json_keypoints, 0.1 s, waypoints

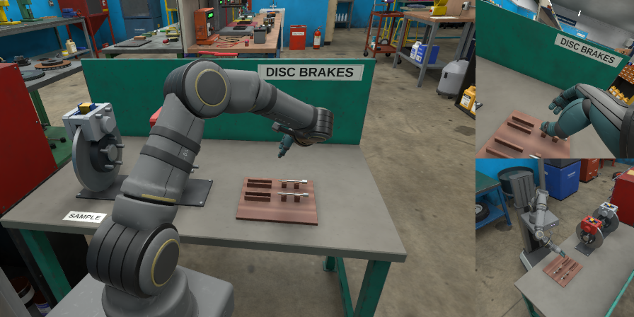R 591 -78 928, 8 46 -88, 99 10 14, 25, tips 13 20 104, 18 58 106, 4 58 105. Base. Camera -165 -263 1350, 79 34 -50, 38 -92 -3
{"arm": {"points": [581.4, -133.5, 1034.0, 568.4, -80.2, 924.9, 613.0, -75.7, 931.2], "thumb": [12.7, 20.3, 104.3], "index": [17.6, 58.0, 105.6], "middle": [3.6, 58.4, 105.4]}, "base": [0.0, 0.0, 0.000]}

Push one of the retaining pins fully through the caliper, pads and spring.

{"arm": {"points": [594.8, -202.1, 973.5, 586.2, -147.9, 864.5, 630.1, -145.0, 871.6], "thumb": [12.8, 20.9, 104.3], "index": [17.5, 58.3, 105.8], "middle": [3.7, 58.0, 105.7]}, "base": [0.5, 0.4, 0.000]}
